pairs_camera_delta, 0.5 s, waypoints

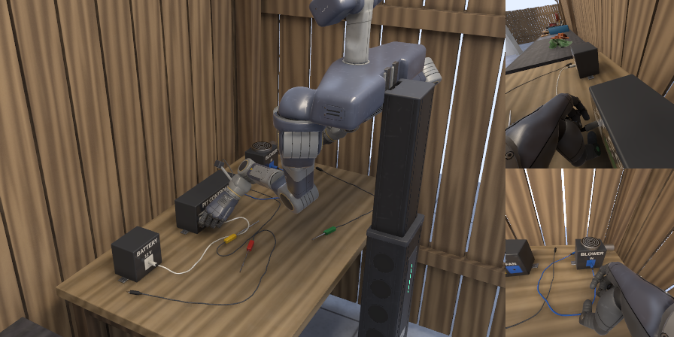R 191 -32 2137, -41 89 19, -48 -38 79, 12, tips 17 28 107, 17 66 108, 6 44 74, -10 40 66, -21 39 60. L -157 187 1928, -40 70 60, 50 -38 78, 13, tips 17 -27 106, 17 -66 108, 7 -44 67, -10 -41 60, -22 -40 54. Base. Camera 1048, -1 -90 -44

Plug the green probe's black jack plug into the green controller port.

R: position x=+0 y=-1 z=+0 rotation rx=-0.3 ry=+0.5 rz=-0.1 grip=+1 thumb thumb_x=+0 thumb_y=+0 thumb_z=+0 index index_x=+0 index_y=+0 index_z=+0 middle middle_x=+0 middle_y=+0 middle_z=+0 ring ring_x=+0 ring_y=+0 ring_z=+0 little little_x=-1 little_y=+0 little_z=+0 | L: position x=+4 y=-8 z=-7 grip=-1 thumb thumb_x=+0 thumb_y=+0 thumb_z=+0 index index_x=+0 index_y=+1 index_z=+0 middle middle_x=-1 middle_y=+0 middle_z=+6 ring ring_x=+0 ring_y=+2 ring_z=+4 little little_x=+0 little_y=+0 little_z=+4 | base forward=+0 left=-1 turn_left=+0.0
